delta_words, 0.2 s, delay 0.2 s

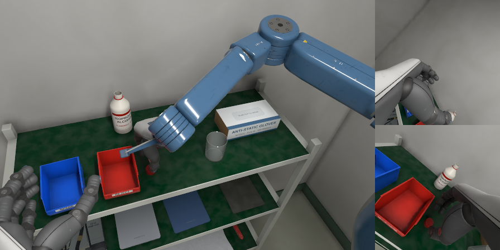R -84 696 546, 0 100 0, -41 0 91, 48, tips 22 33 176, 34 103 178, 9 102 178, -14 57 94, -30 56 85. L -213 444 290, 9 8 99, 100 -2 -9, 103, tips 22 -4 177, 30 -129 178, 6 -129 178, -18 -130 173, -39 -132 153. Camera 763, 4 70 71, 100 -5 0

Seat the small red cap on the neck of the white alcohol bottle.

R left 1 down 43 away 1 tipaway 0 close 5t500500501i500498500m500499500r500500500l500500500 L away 1 open 1t500500500i500500499m500500500r500500500l500500500
